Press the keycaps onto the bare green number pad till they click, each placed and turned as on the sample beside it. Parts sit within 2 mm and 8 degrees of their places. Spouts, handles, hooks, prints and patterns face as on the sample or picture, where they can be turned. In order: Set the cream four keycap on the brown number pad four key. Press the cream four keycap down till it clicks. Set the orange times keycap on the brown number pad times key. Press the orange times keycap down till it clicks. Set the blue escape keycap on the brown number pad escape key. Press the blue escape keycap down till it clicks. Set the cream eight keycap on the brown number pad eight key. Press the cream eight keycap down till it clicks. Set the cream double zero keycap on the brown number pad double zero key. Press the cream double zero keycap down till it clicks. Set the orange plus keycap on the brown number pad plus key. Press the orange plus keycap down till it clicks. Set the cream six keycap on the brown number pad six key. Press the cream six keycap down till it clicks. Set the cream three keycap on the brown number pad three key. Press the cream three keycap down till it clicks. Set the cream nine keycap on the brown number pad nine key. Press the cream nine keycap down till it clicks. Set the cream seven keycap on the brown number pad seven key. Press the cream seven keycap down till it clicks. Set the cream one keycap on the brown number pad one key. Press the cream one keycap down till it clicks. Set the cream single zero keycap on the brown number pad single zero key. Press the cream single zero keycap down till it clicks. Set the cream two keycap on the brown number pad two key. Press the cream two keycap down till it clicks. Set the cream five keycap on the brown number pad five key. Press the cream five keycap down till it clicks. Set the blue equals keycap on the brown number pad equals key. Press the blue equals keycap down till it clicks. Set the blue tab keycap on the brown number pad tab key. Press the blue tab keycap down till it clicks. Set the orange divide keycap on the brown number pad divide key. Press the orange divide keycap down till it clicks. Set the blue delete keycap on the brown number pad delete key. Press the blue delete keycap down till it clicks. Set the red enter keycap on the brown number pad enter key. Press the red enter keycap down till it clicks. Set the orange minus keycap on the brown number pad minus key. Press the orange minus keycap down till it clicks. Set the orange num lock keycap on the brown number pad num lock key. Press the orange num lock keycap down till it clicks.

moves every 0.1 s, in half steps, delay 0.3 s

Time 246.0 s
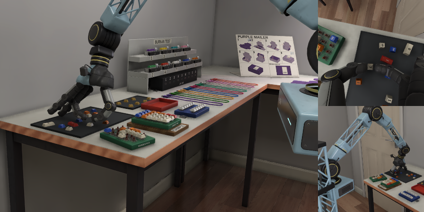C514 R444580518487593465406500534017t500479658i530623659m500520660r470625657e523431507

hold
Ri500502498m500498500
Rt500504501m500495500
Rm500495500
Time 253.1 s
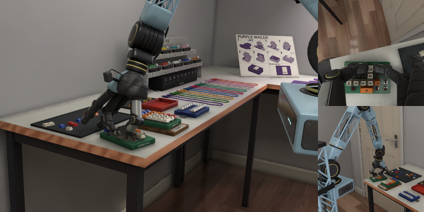C514 R469577484473593474429499571010t500481657i530610668m500515661r470610668e540410492

hold
Rr500499500
Rt500501500
hold
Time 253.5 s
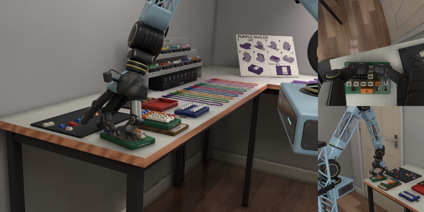C514 R469577484473593474429499571009t500482657i530610668m500514660r470610668e540410492

hold
R500496500
R500492500
R500488500
R502488500t500501500
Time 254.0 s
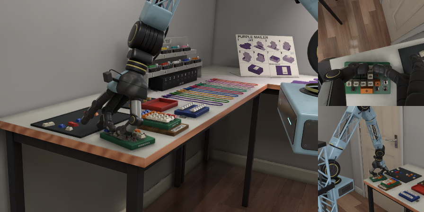C514 R469577484473593474429499571008t500483657i530610668m500514660r470609668e540410492

R504490502m500497499r500501500
R504494504t500501500
Rt500500501i500507495m500501501r500507495
Rt500503501i500515489m500499502r500514489
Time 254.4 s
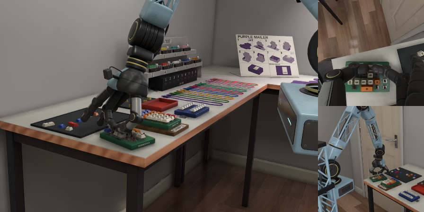C514 R469575484473593474429499571004t500484657i530610668m500511659r470610668e542409491

Rt500505500m500497501
R498502500t500505500m500496500
R496504502498500498500t500505500m500497500
R496508502t500500499m500498499
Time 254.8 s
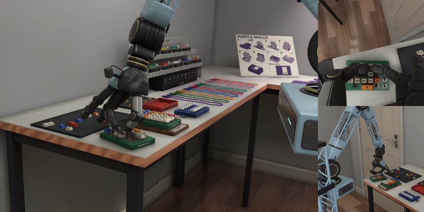C514 R470574485473593474429499571002t500485658i530620661m500510660r470620661e542408491

R498514500t500501499i500497502m500496498r500496503
R500514500t500501499i500495504r500493506
R500512500t500502499i500493506r500493506
R500512500i500493506r500493505
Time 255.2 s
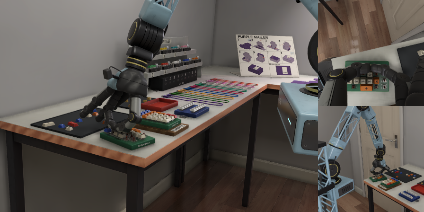C514 R469576485474593473429500571000t500488658i530623658m500508660r470623658e540410492

R500516500t500503499i500492506m500494497r500493505
R500516500t500504499i500493505m500492497r500492505
Ri500492505r500492505
R500514500i500492505r500492505
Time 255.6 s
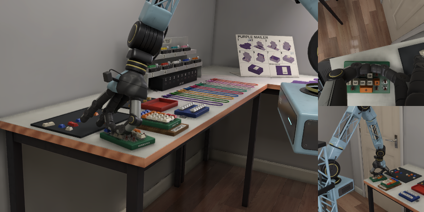C514 R469578485474593474429500571000t500489656i530615665m500507659r470614665e539411493

Ri500492505r500492505
Ri500492504r500494503
R498498502t500502500i500498501m500496498r500498501
R496478506t500496501i500511493m500504500r500506496
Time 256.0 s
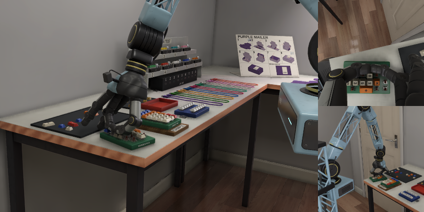C514 R469578485474593474429500571000t500489656i530607670m500507658r470607670e539411493

R482464531498498500500t500491502i500516490m500511501r500518488
R465462567498494500500t500490502i500516489m500511501r500519487
R451478592498492500500t500493501i500513490
R447496600500492498500r500505496
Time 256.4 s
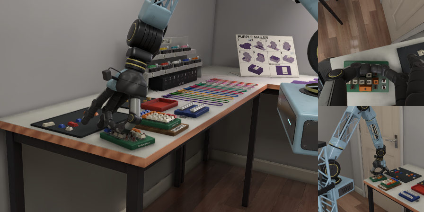C514 R469575486474593474429500571000t500487657i530608669m500509659r470608669e540410492

R447504600500492498500
R445506600500492500500m500501500
R445506602500492500500r500501499
R447506602500494500500
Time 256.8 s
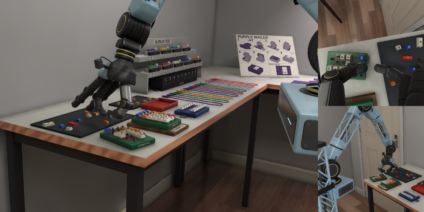C514 R458571506476593471425501566017t500479658i530624658m500519660r470624658e536414496

R445506598500494500500
R447508600500494502500
R453512592500494502500r500502498
R460516577500494500500
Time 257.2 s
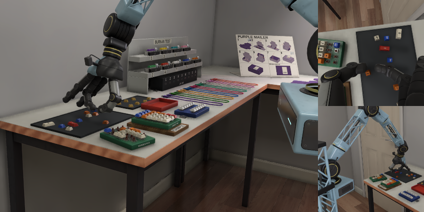C514 R446573527479593469421502562018t500478658i530624657m500519660r470623658e528425505

R472520550
R484524525502498502500
R497518508
hold
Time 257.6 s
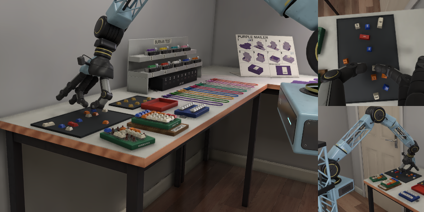C514 R438576543480593468419503558018t500478658i530624657m500519660r470623659e522436514

hold
R500500500
hold
hold
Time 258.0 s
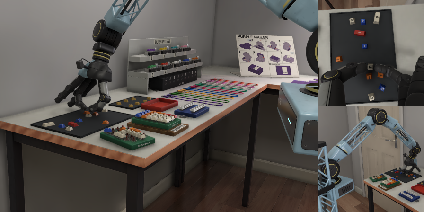C514 R437578544480593469419502558018t500478658i530624657m500519660r470623659e522438515

hold
R500506498
R500514498500502500500
R498522498e488512499
R498524498
R500520498
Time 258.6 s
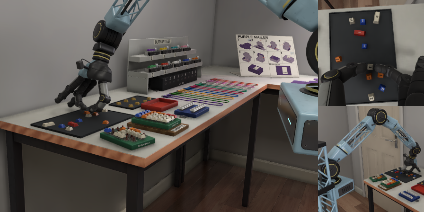C514 R437579544479593469419501558018t500478658i530624657m500519660r470623659e522438515

R502512500
R500510500r500499501
R500508500
hold
